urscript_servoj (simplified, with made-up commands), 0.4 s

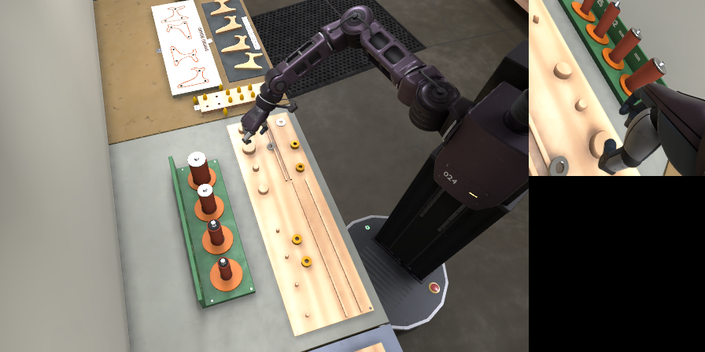R joints 79 110 -109 95 114 -26 -34, 300 -540 81, 0 -1 -100, 100 2 0, 25, tips 13 13 90, 13 65 91, 5 36 62, -9 34 56, -18 33 50. Torso joints 696. Base. Camera 761 17 1028, -35 -39 -85, -75 66 1
servoj([1.3832, 1.9154, -1.8998, 1.6587, 1.9844, -0.4625, -0.5964])
rq_move(177)
set_thumb([0.013, 0.013, 0.090])
set_index([0.013, 0.065, 0.091])
set_middle([0.005, 0.036, 0.062])
set_ring([-0.009, 0.034, 0.056])
set_little([-0.018, 0.033, 0.050])
set_torso([0.696])
set_base([0.000, 0.000, 0.0000])

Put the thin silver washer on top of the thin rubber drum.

servoj([1.7338, 2.1218, -2.1480, 1.5043, 2.1599, -0.7261, -1.1415])
set_thumb([0.014, 0.014, 0.090])
set_index([0.013, 0.066, 0.091])
set_ring([-0.009, 0.034, 0.055])
set_base([0.000, 0.000, -0.0001])
